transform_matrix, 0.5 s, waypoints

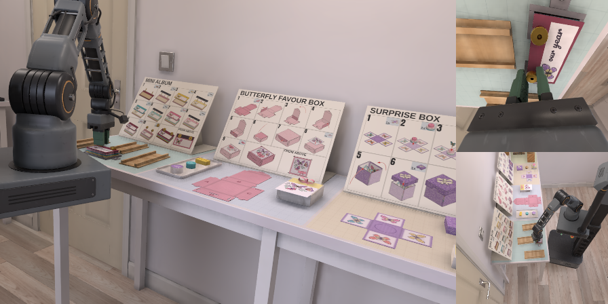R 344 344 43, 0 0 -100, -82 -58 0, 18. Camera -195 -920 356, 66 71 -23, 74 -66 9
matrix: 0.579 -0.816 0.002 0.344 -0.816 -0.579 -0.003 0.344 0.004 0.000 -1.000 0.043; gripper: 0.018

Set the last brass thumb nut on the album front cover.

matrix: -0.042 -0.999 0.000 0.344 -0.999 0.042 -0.004 0.345 0.004 0.000 -1.000 0.042; gripper: 0.000
